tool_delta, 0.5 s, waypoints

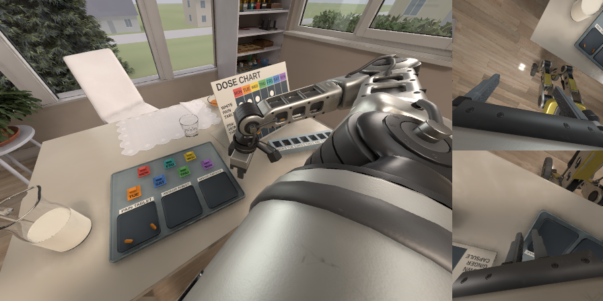R 53 410 299, 1 100 0, -39 0 -92, 19. L -360 126 -210, 0 100 0, 67 0 74, 110. Base. Head -48 46. Camera 1233, 0 72 70, 100 0 0

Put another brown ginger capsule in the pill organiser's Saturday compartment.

R384653500500500515500 L500500500 B500500500
